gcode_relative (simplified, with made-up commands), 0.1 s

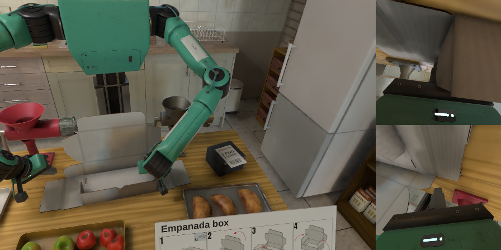R 423 -279 56, -50 46 -73, -6 -86 -51, 0. L 471 69 23, -71 7 -71, -9 -100 0, 2. Base. Camera 1157 -93 717, -75 34 -57, 37 93 7

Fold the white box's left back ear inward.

T1 G91 G1 X-9.8 Y6.0 Z-1.8 A1.1 B0.5 C-0.1 S0.0
T2 G91 G1 X0.0 Y0.0 Z0.0 A0.0 B0.0 C0.0 S0.2
